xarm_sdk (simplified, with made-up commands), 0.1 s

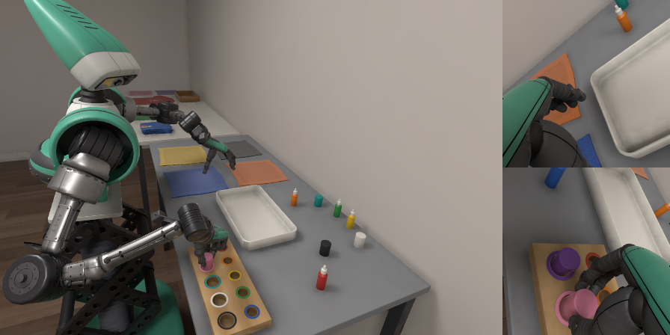R 269 -359 877, -2 -1 -100, 67 75 -2, 25, tips 15 25 124, 24 65 126, 6 66 125, -10 42 56, -22 42 51. L 431 0 965, 0 0 -100, -100 0 0, 96, tips 15 12 123, 21 -106 124, 4 -106 125, -13 -107 122, -28 -104 102. Base. Camera 103 -945 1446, 40 81 -43, 90 -42 5
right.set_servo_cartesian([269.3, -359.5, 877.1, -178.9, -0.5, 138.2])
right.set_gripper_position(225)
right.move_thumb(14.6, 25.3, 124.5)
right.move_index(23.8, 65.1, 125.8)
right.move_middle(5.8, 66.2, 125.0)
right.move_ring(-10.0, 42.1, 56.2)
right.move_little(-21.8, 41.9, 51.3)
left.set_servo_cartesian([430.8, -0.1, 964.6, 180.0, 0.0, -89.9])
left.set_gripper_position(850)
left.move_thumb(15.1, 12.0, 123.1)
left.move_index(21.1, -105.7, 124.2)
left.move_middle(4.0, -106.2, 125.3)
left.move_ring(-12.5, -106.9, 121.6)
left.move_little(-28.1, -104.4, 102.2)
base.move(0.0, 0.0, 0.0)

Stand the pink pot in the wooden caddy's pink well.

right.set_servo_cartesian([269.5, -359.5, 870.6, -178.9, -0.5, 138.2])
right.set_gripper_position(96)
right.move_thumb(16.6, 41.1, 120.6)
right.move_index(22.3, 55.4, 122.9)
right.move_middle(5.6, 61.1, 123.6)
right.move_ring(-10.4, 41.6, 56.7)
right.move_little(-21.5, 41.9, 51.2)
left.set_servo_cartesian([430.9, -0.1, 964.5, 180.0, 0.0, -89.9])
